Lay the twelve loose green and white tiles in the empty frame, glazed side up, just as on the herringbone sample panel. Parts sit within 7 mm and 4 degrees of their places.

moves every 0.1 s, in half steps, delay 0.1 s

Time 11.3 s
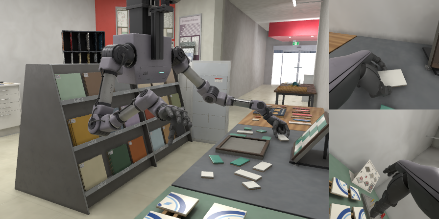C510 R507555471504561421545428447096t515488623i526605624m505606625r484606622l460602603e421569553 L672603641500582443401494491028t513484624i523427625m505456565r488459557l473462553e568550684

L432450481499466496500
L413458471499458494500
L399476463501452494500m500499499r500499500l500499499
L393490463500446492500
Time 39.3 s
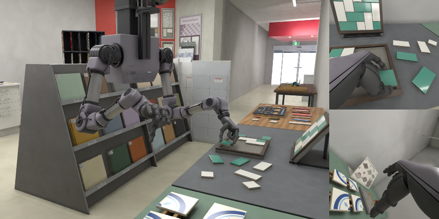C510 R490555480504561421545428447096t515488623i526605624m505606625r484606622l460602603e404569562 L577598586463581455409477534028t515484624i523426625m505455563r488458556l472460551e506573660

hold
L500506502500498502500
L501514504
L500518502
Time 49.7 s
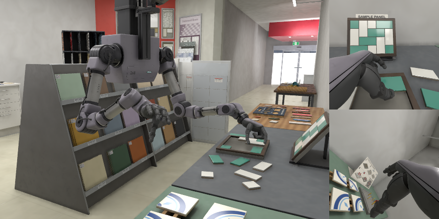C510 R490555480504561421545428447096t515488623i526605624m505606625r484606622l460602603e404569562 L613594578496580440402508517041t515492624i524417626m505457574r489460566l473462560e521568654

L499498531501444506500t500499500
L499500533501442506500
L499500533499442506500
L499500531499440506500
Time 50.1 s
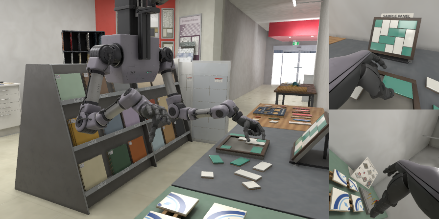C510 R490555480504561421545428447096t515488623i526605624m505606625r484606622l460602603e404569562 L613592585517581443403503476040t515491624i524417626m505457574r489460566l473462560e513569649

L498502529499440506500
L500502529499442506500
L500502529497442505500
L500500529497442505500
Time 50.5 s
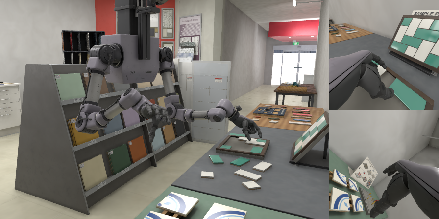C510 R490555480504561421545428447096t515488623i526605624m505606625r484606622l460602603e404569562 L614593592536581454423498436040t515491624i524417626m505457574r489460566l473462560e511568643

L502502528497442505500
L503500524497448505500
L502500520499456504500
L501500514498466502500
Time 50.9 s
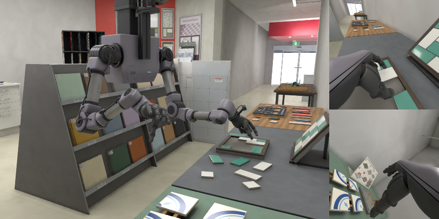C510 R490555480504561421545428447096t515488623i526605624m505606625r484606622l460602603e404569562 L615593598549581469454494411040t515491624i524417626m505457574r489460566l473462560e515565637

L500502510498478502500
L499500506500490502500
L500500502
L500500500500500500500
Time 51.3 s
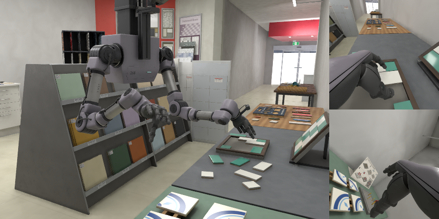C510 R490555480504561421545428447096t515488623i526605624m505606625r484606622l460602603e404569562 L615593601552582476467493406040t515491624i524417626m505457574r489460566l473462560e517563636

hold
hold
B502497495
B505488482
B510477465
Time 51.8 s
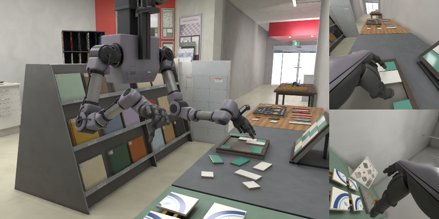C510 R486556478503561421544428446096t515488623i526605624m505606625r484606622l460602603e402569561 L614593596552582475465493406040t515491624i524417626m505457574r489460566l473462560e516563632

B514466450
B516459440
B516456435
B516457436
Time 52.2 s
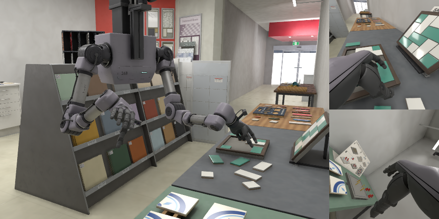C510 R451555456489561422534428439096t515488623i526605624m505606625r484606622l460602603e382569554 L597593550546582466450493414040t515491624i524417626m505457574r489460566l473462560e507563604

B515461442
B513468452
B509478467
B503490485
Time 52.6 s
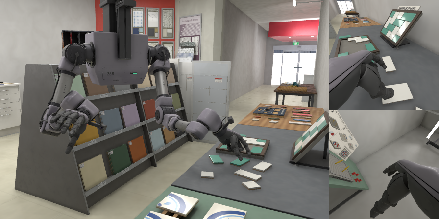C510 R418555443478561424525428435096t515488623i526605624m505606625r484606622l460602603e364569550 L576593515541582460438493422040t515491624i524417626m505457574r489460566l473462560e496563582

hold
hold
hold
hold
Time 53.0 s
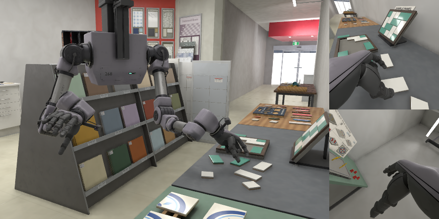C510 R417555444477561424525428435096t515488623i526605624m505606625r484606622l460602603e364569551 L576593515541582459437493422040t515491624i524417626m505457574r489460566l473462560e495563581

hold
hold
L505516497
L508534490
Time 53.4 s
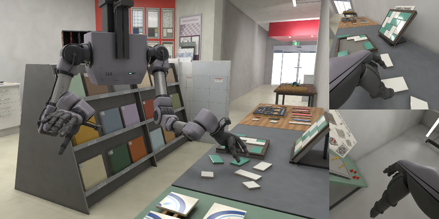C510 R417555444477561424525428435096t515488623i526605624m505606625r484606622l460602603e364569551 L576594515541582459437493422040t515491624i524417626m505457574r489460566l473462560e495563581

L511546487
L513550487i500502500
L513546487t500497500i500503500
L512536489
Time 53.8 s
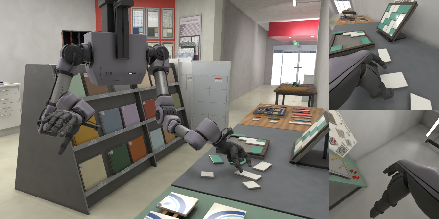C510 R417555444477561424525428435096t515488623i526605624m505606625r484606622l460602603e364569551 L579605512541582460437493422038t515491624i524418626m505457574r489460566l473462560e499562579

L508524492t500501500i500501500
L505516495t500497500i500505500m500500499r500500499l500500499
L501508496t500501500i500501500m500499500r500500501l500500499
L502504498t500497500i500504500r500500501l500501500
